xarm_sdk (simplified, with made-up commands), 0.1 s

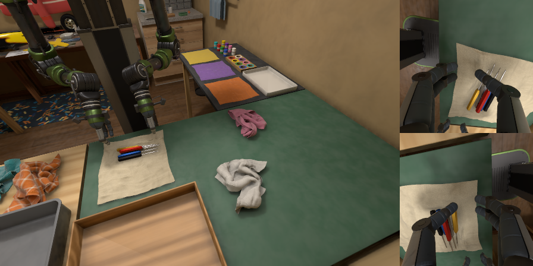R 346 -97 58, 0 0 -100, -100 7 0, 31, tips 0 -25 146, 12 24 147, -12 24 146. L 349 94 59, 0 0 -100, 100 7 0, 32, tips 0 25 146, 12 -24 147, -12 -24 146. Base. Camera 993 123 600, -69 21 -70, 32 95 -4
right.set_servo_cartesian([346.0, -96.7, 57.5, 180.0, 0.0, -93.9])
right.set_gripper_position(211)
right.move_thumb(0.0, -24.8, 145.5)
right.move_index(11.5, 23.6, 146.7)
right.move_middle(-11.5, 23.6, 146.3)
left.set_servo_cartesian([349.4, 94.0, 58.5, -179.8, -0.1, 94.2])
left.set_gripper_position(213)
left.move_thumb(0.0, 24.6, 145.8)
left.move_index(11.5, -24.0, 146.8)
left.move_middle(-11.5, -24.1, 146.5)
base.move(0.0, 0.0, 0.0)

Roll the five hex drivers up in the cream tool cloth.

right.set_servo_cartesian([344.6, -97.7, 32.2, 180.0, 0.0, -93.9])
right.set_gripper_position(214)
right.move_thumb(0.0, -25.2, 145.9)
right.move_index(11.5, 23.9, 146.8)
right.move_middle(-11.5, 23.9, 146.4)
left.set_servo_cartesian([351.0, 91.0, 33.1, -179.8, 0.0, 94.1])
left.set_gripper_position(215)
left.move_thumb(0.0, 24.6, 145.9)
left.move_index(11.5, -23.7, 147.1)
left.move_middle(-11.5, -24.2, 146.2)
base.move(0.0, -0.1, 0.0)
